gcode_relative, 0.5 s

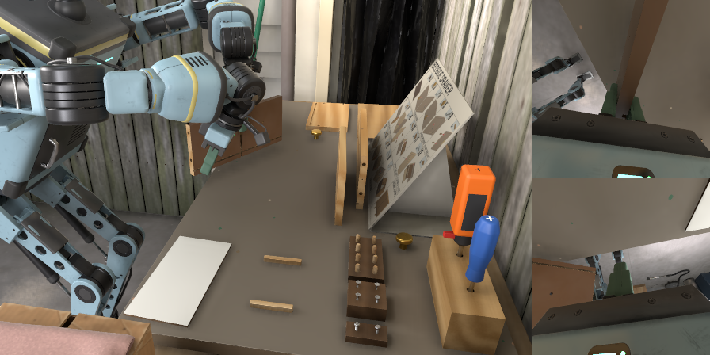R 511 -187 113, -42 1 -91, 1 -100 -2, 0. L 535 22 135, 0 0 -100, 82 -57 0, 15. Base. Camera 804 -1036 551, -16 87 -46, 98 18 0

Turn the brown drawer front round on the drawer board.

T1 G91 G1 X0.0 Y0.0 Z0.0 A0.0 B0.0 C0.0 S0.2
T2 G91 G1 X23.8 Y10.0 Z0.2 A0.0 B0.3 C-15.5 S1.0
